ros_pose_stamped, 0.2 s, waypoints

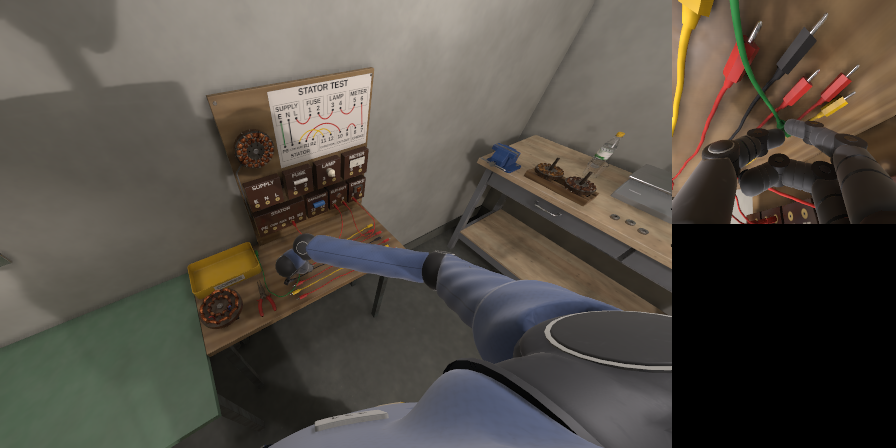R 792 -103 29, 57 -25 -78, 65 72 24, 0, tips 0 -10 173, 15 10 173, -15 -25 119. Base. Head -20 45. Camera 133 -33 930, 66 -23 -72, -34 -94 0
pose: {position: {x: 0.7919, y: -0.1027, z: 0.0289}, orientation: {x: 0.372, y: 0.868, z: -0.004, w: 0.328}}
gripper: {position: 0.0000}
thumb: {thumb_x: 0.0000, thumb_y: -0.0100, thumb_z: 0.1727}
index: {index_x: 0.0152, index_y: 0.0099, index_z: 0.1734}
middle: {middle_x: -0.0152, middle_y: -0.0252, middle_z: 0.1195}
base: {forward: 0.0000, left: 0.0000, turn_left: 0.000}
head: {pan: -0.342, tilt: 0.792}

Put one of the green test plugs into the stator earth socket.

pose: {position: {x: 0.7921, y: -0.1032, z: 0.0326}, orientation: {x: 0.372, y: 0.868, z: -0.004, w: 0.328}}
thumb: {thumb_x: 0.0000, thumb_y: 0.0082, thumb_z: 0.1616}
index: {index_x: 0.0152, index_y: -0.0102, index_z: 0.1634}
middle: {middle_x: -0.0152, middle_y: -0.0253, middle_z: 0.1200}
